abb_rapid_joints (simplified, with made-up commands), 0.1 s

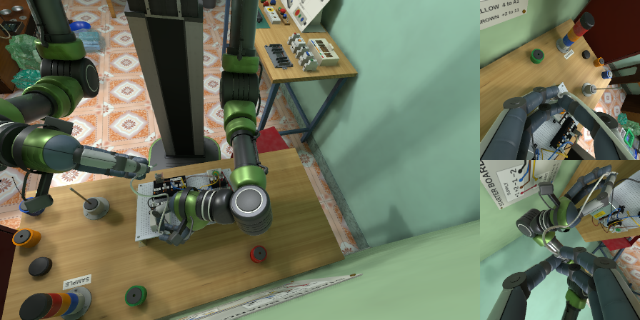R joints -1 15 110 85 -74 147, 542 10 446, -3 85 -52, -43 -48 -76, 0, tips 0 -7 145, 12 8 146, -12 0 144. L joints -2 24 78 72 -108 68, 601 26 253, 14 -59 -80, -58 -70 42, 0, tips 0 6 143, 12 -10 147, -12 -1 144. Torso joints 738. Base. Camera 733 119 801, -49 16 -86, 9 99 13
T_ROB_R: MoveAbsJ [-0.8,14.6,109.9,85.5,-74.2,146.7], v10, fine, tool0;
T_ROB_R: g_MoveTo 0.0;
T_ROB_R: Set_thumb [0.0,-7.0,144.9];
T_ROB_R: Set_index [11.5,8.4,145.9];
T_ROB_R: Set_middle [-11.5,-0.2,143.6];
T_ROB_L: MoveAbsJ [-1.5,23.7,77.8,72.4,-107.9,68.2], v10, fine, tool0;
T_ROB_L: g_MoveTo 0.0;
T_ROB_L: Set_thumb [0.0,5.8,143.4];
T_ROB_L: Set_index [11.5,-9.6,146.6];
T_ROB_L: Set_middle [-11.5,-0.8,143.5];
Set_torso [738.2];
Set_base [0.0,0.0,0.0];

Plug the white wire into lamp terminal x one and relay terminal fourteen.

T_ROB_R: MoveAbsJ [-1.5,11.8,110.0,82.4,-74.5,138.9], v150, fine, tool0;
T_ROB_R: Set_thumb [0.0,6.3,138.5];
T_ROB_R: Set_index [11.5,-11.3,135.2];
T_ROB_R: Set_middle [-11.5,-6.8,140.2];
T_ROB_L: MoveAbsJ [-1.9,20.2,81.9,71.8,-105.8,67.0], v200, fine, tool0;
T_ROB_L: Set_thumb [0.0,-7.2,136.4];
T_ROB_L: Set_index [11.5,7.1,138.6];
T_ROB_L: Set_middle [-11.5,6.3,139.9];
Set_base [0.1,0.0,0.0];
